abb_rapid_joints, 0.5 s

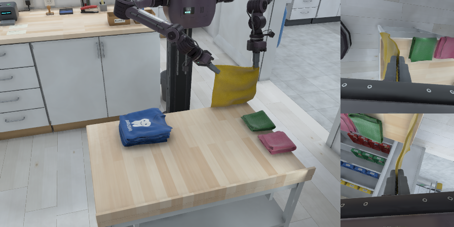R joints 95 44 -108 96 -28 21 44, 561 -19 1015, 16 75 -64, -92 -13 -38, 3. L joints 115 39 -117 99 -68 4 60, 559 193 1023, 26 1 -97, 97 1 26, 3. Torso joints 763. Base. Camera 1842 -619 1713, -79 23 -56, 27 96 2
T_ROB_R: MoveAbsJ [94.6,43.9,-107.9,96.0,-27.6,20.6,44.2], vmax, fine, tool0;
T_ROB_R: g_MoveTo 2.8;
T_ROB_L: MoveAbsJ [114.7,39.2,-117.0,99.1,-68.5,3.8,59.7], vmax, fine, tool0;
T_ROB_L: g_MoveTo 3.4;
Set_torso [762.6];
Set_base [0.0,0.0,0.0];

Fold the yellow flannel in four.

T_ROB_R: MoveAbsJ [90.1,38.2,-108.6,85.1,-25.3,23.7,40.9], vmax, fine, tool0;
T_ROB_R: g_MoveTo 0.0;
T_ROB_L: MoveAbsJ [109.0,35.1,-118.4,90.3,-64.0,2.7,55.6], vmax, fine, tool0;
T_ROB_L: g_MoveTo 0.0;
Set_base [0.1,-0.2,0.0];
